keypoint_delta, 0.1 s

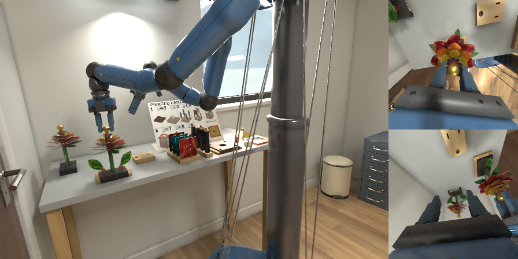R -315 140 1062, -47 86 -17, 33 0 -94, 62. L -368 180 857, 1 100 0, 99 0 13, 34. Base. Camera 393, -1 23 97, 100 6 0

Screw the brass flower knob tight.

R500500500 L500500500490500524508500477 B500500500
